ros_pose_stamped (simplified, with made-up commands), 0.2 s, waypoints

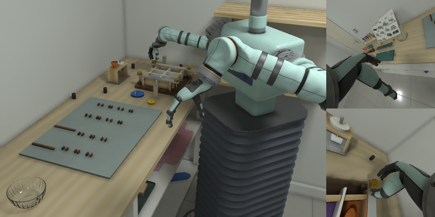R 100 -774 100, 0 0 -100, 16 -99 0, 40, tips 13 13 104, 20 65 105, 5 66 105. L 484 314 361, 0 0 -100, -100 0 0, 81, tips 13 10 103, 18 -89 104, 3 -90 105. Base. Camera 886 1017 828, -38 -79 -48, -91 42 2
right_pose: {position: {x: 0.1000, y: -0.7739, z: 0.1002}, orientation: {x: -0.997, y: -0.078, z: 0.000, w: 0.001}}
right_gripper: {position: 0.0396}
right_thumb: {thumb_x: 0.0127, thumb_y: 0.0133, thumb_z: 0.1043}
right_index: {index_x: 0.0198, index_y: 0.0651, index_z: 0.1050}
right_middle: {middle_x: 0.0052, middle_y: 0.0659, middle_z: 0.1051}
left_pose: {position: {x: 0.4839, y: 0.3144, z: 0.3613}, orientation: {x: 0.708, y: -0.707, z: 0.000, w: 0.000}}
left_gripper: {position: 0.0806}
left_thumb: {thumb_x: 0.0127, thumb_y: 0.0103, thumb_z: 0.1033}
left_index: {index_x: 0.0178, index_y: -0.0890, index_z: 0.1043}
left_middle: {middle_x: 0.0034, middle_y: -0.0895, middle_z: 0.1053}
base: {forward: 0.0000, left: 0.0000, turn_left: 0.000}

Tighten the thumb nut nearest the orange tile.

right_pose: {position: {x: 0.0998, y: -0.7736, z: 0.0877}, orientation: {x: -0.997, y: -0.074, z: -0.001, w: 0.000}}
right_gripper: {position: 0.0400}
right_thumb: {thumb_x: 0.0128, thumb_y: 0.0129, thumb_z: 0.1044}
right_index: {index_x: 0.0198, index_y: 0.0653, index_z: 0.1050}
right_middle: {middle_x: 0.0052, middle_y: 0.0659, middle_z: 0.1050}
left_pose: {position: {x: 0.4844, y: 0.3141, z: 0.3614}, orientation: {x: 0.707, y: -0.707, z: 0.000, w: 0.001}}
base: {forward: 0.0000, left: 0.0003, turn_left: 0.000}
